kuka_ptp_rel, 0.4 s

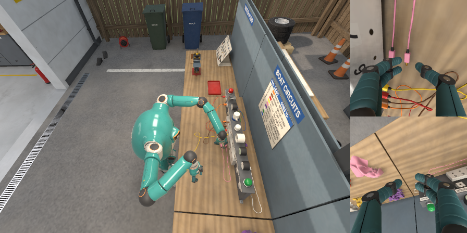R joints 98 109 -53 125 111 -100 -27, 340 -369 1153, 21 -9 -97, 33 94 -1, 27, tips 0 -22 145, 12 21 146, -12 21 146. L joints 114 21 -117 67 108 -64 73, 555 39 855, 12 19 -97, -97 -16 -15, 28, tips 0 23 145, 12 -22 146, -12 -22 147. Torso joints 467. Base. Camera 302 -713 2197, -11 61 -78, 99 10 -7

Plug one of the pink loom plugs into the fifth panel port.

R: GRIP(27.4)
L: PTP_REL {A1 -2.69, A2 -1.26, A3 0.20, A4 -3.45, A5 -0.97, A6 0.67, A7 -3.09}
L: GRIP(12.9)
L: SET_thumb({thumb_x 0.0, thumb_y -7.0, thumb_z -2.2})
L: SET_index({index_x 0.0, index_y 4.2, index_z -1.2})
L: SET_middle({middle_x 0.0, middle_y 5.2, middle_z -1.9})
